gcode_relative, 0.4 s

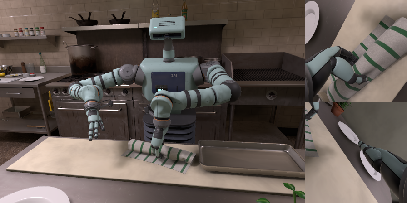R 525 -253 94, 24 9 -97, 91 32 26, 25, tips 47 87 62, 23 120 81, 4 129 86. L 505 0 40, -45 11 -88, -86 22 47, 35, tips 13 -12 105, 18 -60 106, 3 -60 105. Base. Camera 1187 98 477, -93 -17 -32, -16 99 -4

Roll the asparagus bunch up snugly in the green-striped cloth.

T1 G91 G1 X0.0 Y0.0 Z0.0 A0.0 B0.0 C0.0 S24.8
T2 G91 G1 X-0.4 Y-0.1 Z-0.2 A0.0 B0.0 C0.0 S18.4
T2 M100 (thumb) 2.0 -20.9 -5.1
T2 M100 (index) -0.4 11.2 -3.0
T2 M100 (middle) -0.1 5.1 -1.7
